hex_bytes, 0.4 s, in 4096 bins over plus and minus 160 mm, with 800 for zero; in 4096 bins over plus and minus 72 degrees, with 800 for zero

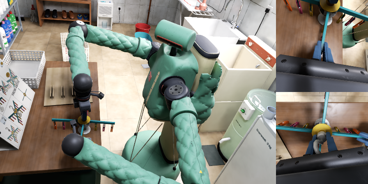R -169 822 796, 0 100 0, 39 0 -92, 25. L -160 856 659, -4 75 65, 100 0 7, 7. Base. Camera 1770, 8 62 78, 99 -13 0

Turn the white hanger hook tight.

7FF8008007FE7FACF1FFF800800800800800800FFF800800800
